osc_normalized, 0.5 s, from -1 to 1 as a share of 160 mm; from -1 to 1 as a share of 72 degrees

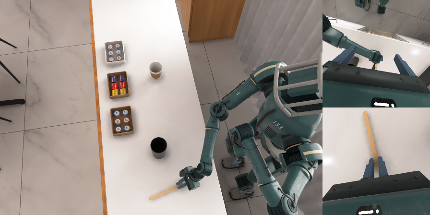R 565 172 902, 58 11 -81, 21 -98 1, 13. L 331 123 1229, 0 0 -100, 0 100 0, 110. Camera 702 505 2515, -6 -45 -89, -99 16 -1

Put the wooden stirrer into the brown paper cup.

[0.015, -0.222, 0.577, -0.180, -0.034, 0.186, 0.99, 0.000, 0.000, 0.000, 0.000, 0.000, 0.000, -1.00]
